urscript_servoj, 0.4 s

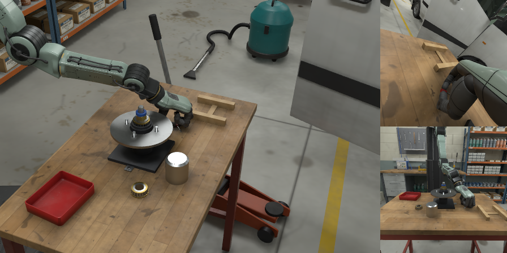R joints 11 25 59 21 -47 -32, 743 -58 -2, 7 2 -100, 98 20 7, 0, tips 22 40 129, 25 65 131, 8 54 76, -13 52 67. Torso joints 729. Base. Camera 681 -1312 898, 7 81 -58, 100 -6 4
servoj([0.1969, 0.4364, 1.0300, 0.3589, -0.8238, -0.5546])
rq_move(255)
set_thumb([0.022, 0.040, 0.129])
set_index([0.025, 0.065, 0.131])
set_middle([0.008, 0.054, 0.076])
set_ring([-0.013, 0.052, 0.067])
set_torso([0.729])
set_base([0.000, 0.000, 0.0000])

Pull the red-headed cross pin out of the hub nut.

servoj([0.1991, 0.4150, 1.1522, 0.3313, -0.9195, -0.5128])
rq_move(248)
set_thumb([0.022, 0.037, 0.129])
set_index([0.025, 0.068, 0.131])
set_middle([0.008, 0.053, 0.077])
set_ring([-0.013, 0.051, 0.068])
